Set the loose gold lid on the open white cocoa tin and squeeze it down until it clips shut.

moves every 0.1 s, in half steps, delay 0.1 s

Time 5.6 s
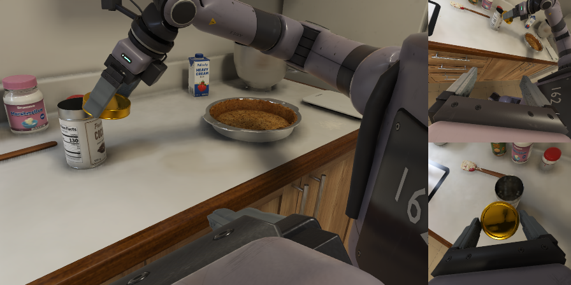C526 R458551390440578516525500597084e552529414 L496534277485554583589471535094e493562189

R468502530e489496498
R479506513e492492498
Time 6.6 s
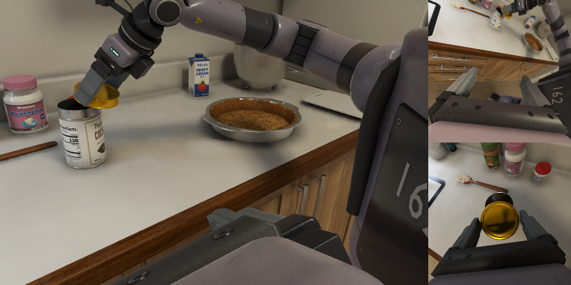C526 R451551398437576518527500596084e551529414 L496534277485554583589471535094e493562189

R462504513
R468506511
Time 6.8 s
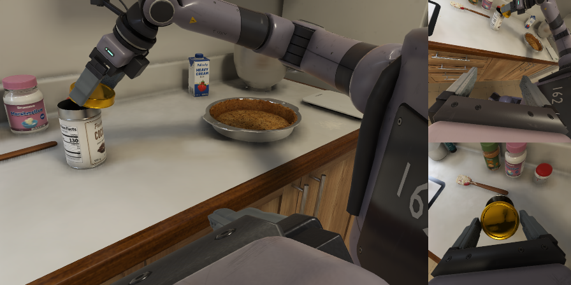C526 R448551399437576518527500596084e548529414 L496534277485554583589471535094e493562189

R475508506
R483510506
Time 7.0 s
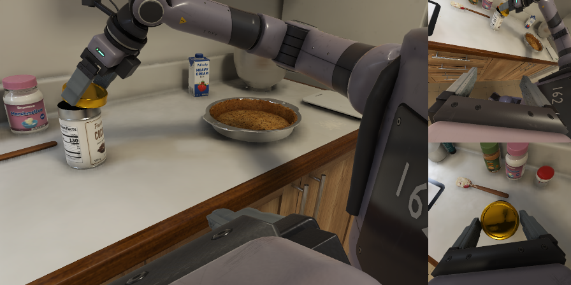C526 R444552400437576518527500596084e545529413 L495534277485554583589471535094e493562189

R485508505
R488504505
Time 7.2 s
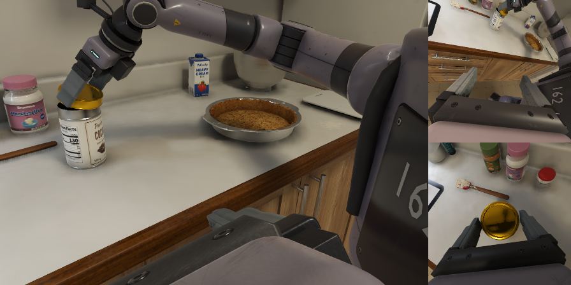C526 R442553401437576518527500596084e543529412 L495534277485554583589471535094e493562189

R492506502
R493512500498500496500
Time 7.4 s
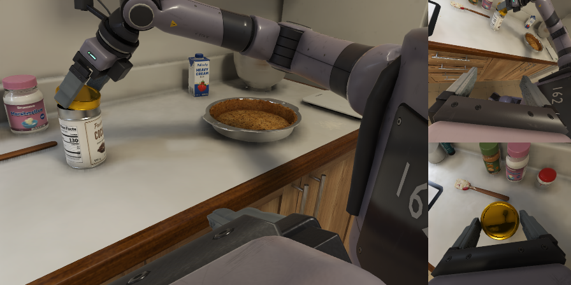C526 R440553402437576518527500596084e542529412 L496534277485554583589471535094e493562189

R493516500495500485500
R494516503493500473500
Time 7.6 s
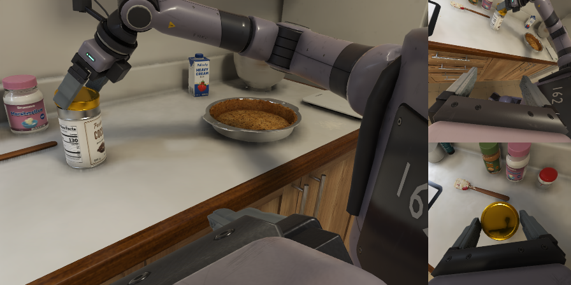C526 R440555402438576517527500596084e541529412 L496534277485554583589471535094e493562188

R493514500490500466500
R496514500490500469500
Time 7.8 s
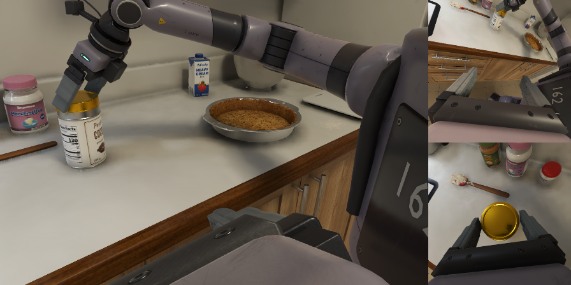C526 R439556402446583515527500596084e537529410 L496534277485554583589471535094e493562189

R498508499494500483500
hold
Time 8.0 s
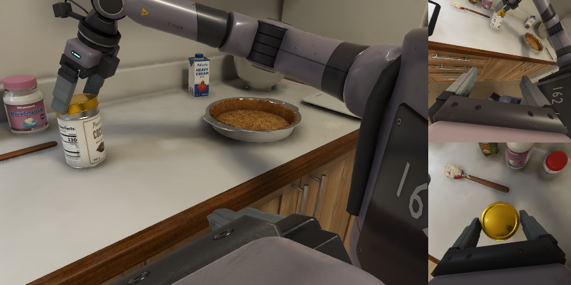C526 R438557402456589512527500596084e531528407 L496534277485554583589471535094e493562189

hold
hold
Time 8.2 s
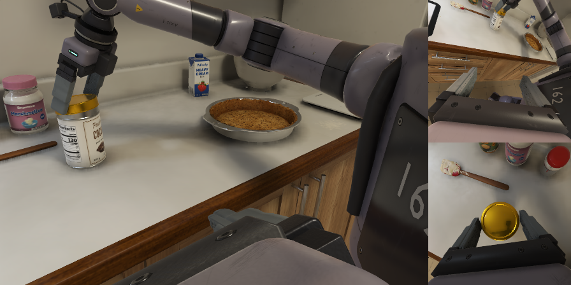C526 R439557402458590511527500596084e530527407 L496534277485554583589471535094e493562189

R498512499
R499518502
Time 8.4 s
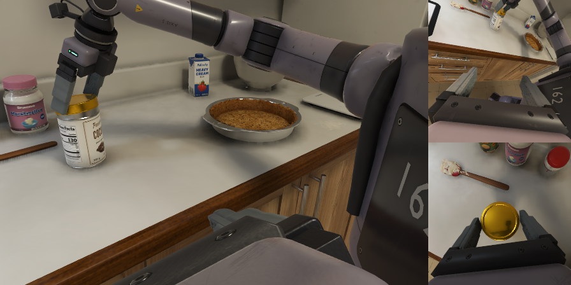C526 R439557402458590512527500596084e530527407 L496534276485554583589471535094e493562189

R499526502
R498528499
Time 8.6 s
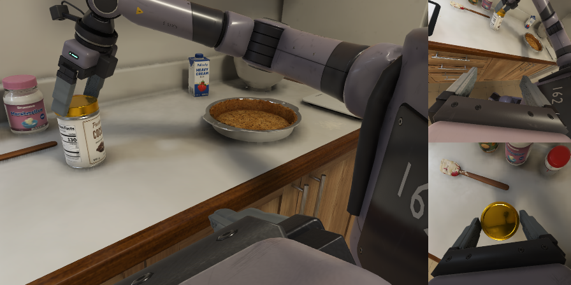C526 R439558402458590512527500596084e530528407 L496534276485554583589471535094e493562189

R497528501499500497500
hold
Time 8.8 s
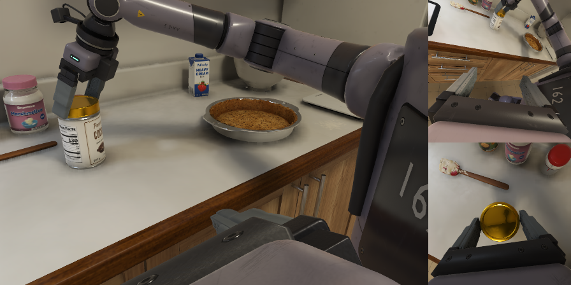C526 R439560402458590512527500596084e531528407 L496534276485554583589471535094e493562188

R498508499
R498496499
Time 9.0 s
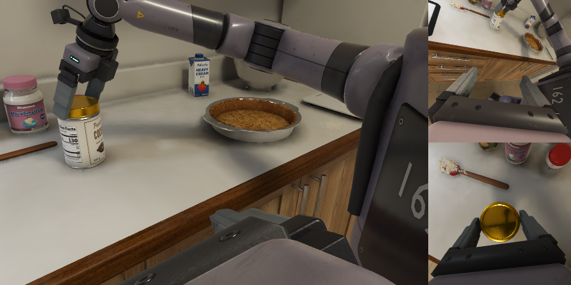C526 R439560402458590512527500596084e531528407 L496534276485554583589471535094e493562188

R498488499
R500480500
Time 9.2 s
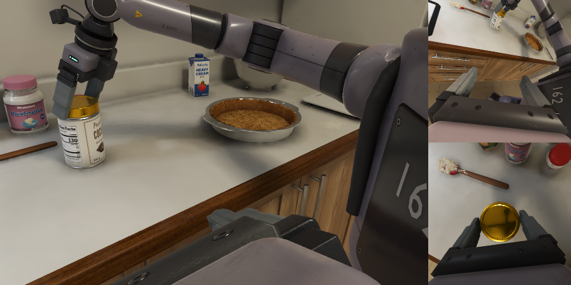C526 R438559402459591511527500596084e530528407 L495534277485554583589471535094e493562189

R501482498
R500490500
